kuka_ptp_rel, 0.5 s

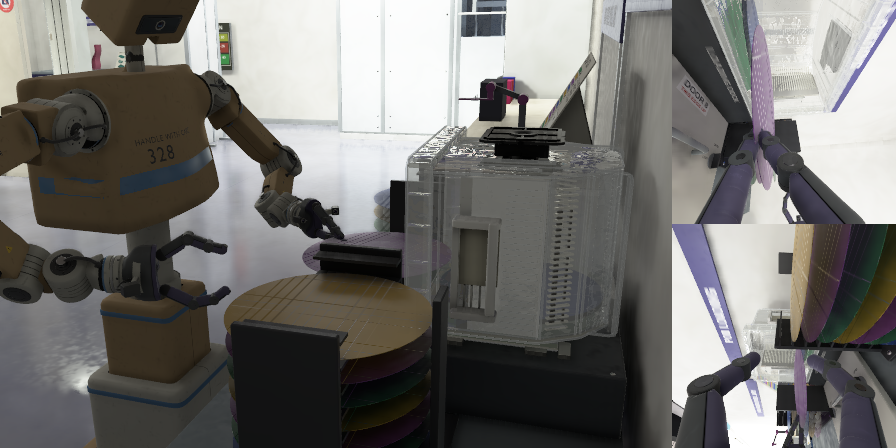R joints -6 87 -63 127 59 6 -127, 380 -357 1077, 93 38 -1, -1 0 -100, 54, tips 0 -36 146, 0 35 147. L joints 31 38 -88 111 44 -9 -147, 439 70 1029, 80 -60 6, -5 3 100, 0, tips 0 -23 143, 0 -33 158. Torso joints 571. Base. Camera 885 -1255 1455, -31 91 -29, 95 32 -2

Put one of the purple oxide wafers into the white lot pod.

R: PTP_REL {A1 0.03, A2 2.22, A3 0.81, A4 -8.49, A5 5.00, A6 -3.70, A7 10.16}
R: GRIP(53.6)
L: PTP_REL {A1 -2.12, A2 -23.18, A3 6.22, A4 -16.72, A5 11.63, A6 -8.31, A7 -12.21}
